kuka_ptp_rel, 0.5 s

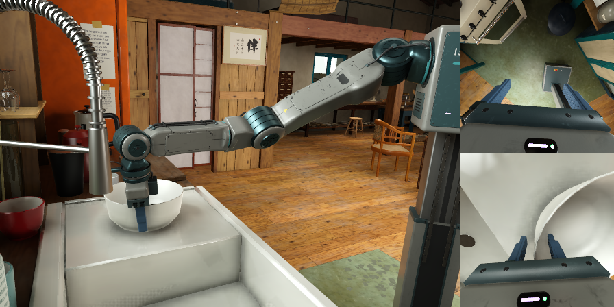R joints 38 51 39 31 -98 -160, 492 -789 1008, -18 -1 -98, -83 -54 15, 43. L joints -11 147 119 139 -55 19, 451 377 1352, 0 0 -100, 0 -100 0, 110. Torso joints 922. Camera 1143 -342 1373, -92 -32 -24, -33 94 4

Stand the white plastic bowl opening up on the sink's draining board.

R: PTP_REL {A1 -7.18, A2 4.60, A3 15.43, A4 6.28, A5 -1.35, A6 7.91}
R: GRIP(55.1)
L: PTP_REL {A1 0.10, A2 -0.04, A3 0.11, A4 -0.08, A5 -0.01, A6 0.09}
